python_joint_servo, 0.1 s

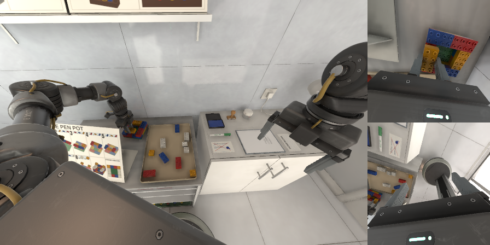R joints 135 24 -103 128 -68 36 -133, 381 -145 404, 0 0 -100, -51 -86 0, 110. L joints 83 67 -104 86 -69 -1 33, 457 553 79, 0 0 -100, 97 25 0, 30. Torso joints 753. Base. Camera 123 32 688, 63 27 -73, 39 -92 0
right.servo_j([2.359, 0.420, -1.790, 2.242, -1.188, 0.629, -2.317])
right.gripper.move(0.110)
left.servo_j([1.446, 1.169, -1.818, 1.496, -1.208, -0.023, 0.585])
left.gripper.move(0.030)
torso.move(0.753)
base.move(0.000, 0.000, 0.000)

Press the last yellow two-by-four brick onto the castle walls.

right.servo_j([2.359, 0.420, -1.789, 2.243, -1.188, 0.629, -2.315])
left.servo_j([1.434, 1.166, -1.819, 1.489, -1.195, -0.024, 0.581])
left.gripper.move(0.019)
